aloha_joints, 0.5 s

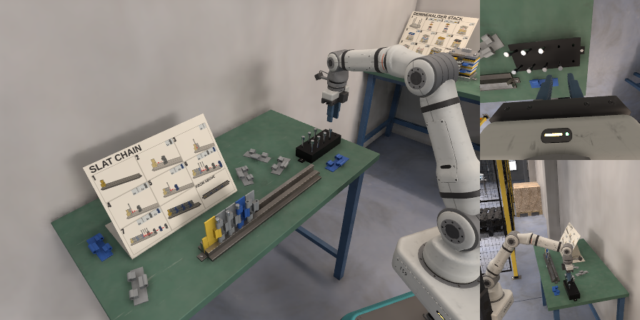R joints 84 30 77 0 73 -20, 121 -593 147, 0 0 -100, -90 -43 0, 30. Torso joints 382. Base. Camera 766 409 782, -20 -79 -58, -96 29 -6
[1.467, 0.515, 1.348, 0.001, 1.278, -0.345, 0.27, 0.382, 0.000, 0.000, 0.000]

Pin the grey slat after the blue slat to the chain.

[1.468, 0.526, 1.376, -0.004, 1.236, -0.344, 0.27, 0.382, 0.000, 0.000, 0.001]
